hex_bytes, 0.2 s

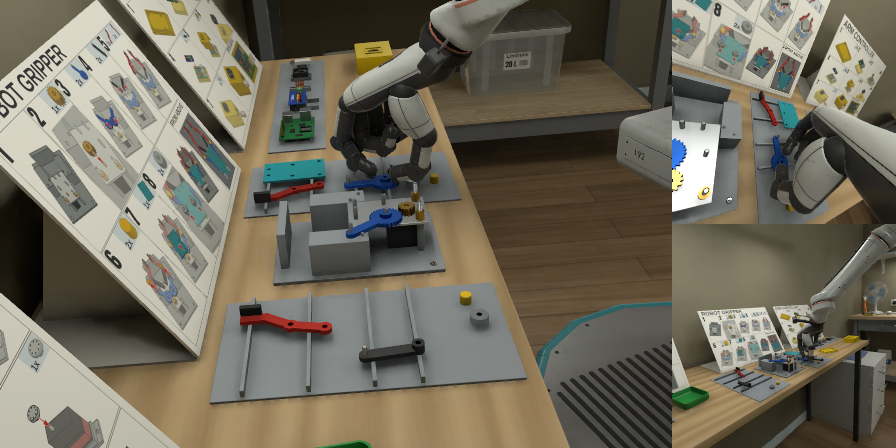R 29 439 876, 0 100 0, -84 0 55, 7, tips 24 46 155, 26 87 157, 9 62 106, -14 57 93, -30 56 85. Camera 1255, -4 50 87, 100 9 0

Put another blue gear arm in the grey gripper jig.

800800800800800800FFF7FF8518008017BF801800800800800800800800800800
